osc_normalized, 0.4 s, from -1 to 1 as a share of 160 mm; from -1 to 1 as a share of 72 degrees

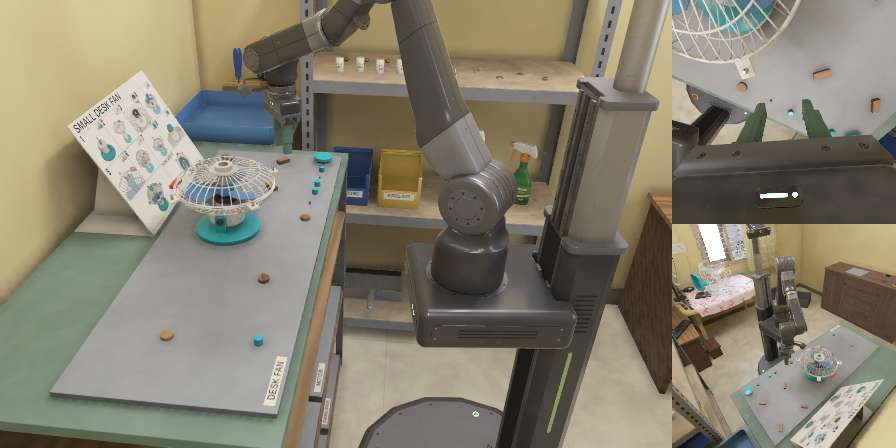R 455 -338 1018, 0 1 -100, 45 -89 -1, 46. Base. Camera 338 989 1578, -1 -86 -51, -100 0 1

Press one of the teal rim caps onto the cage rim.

[-0.363, -0.411, -0.344, 0.002, 0.001, 0.109, 0.41, 0.000, 0.000, 0.000]
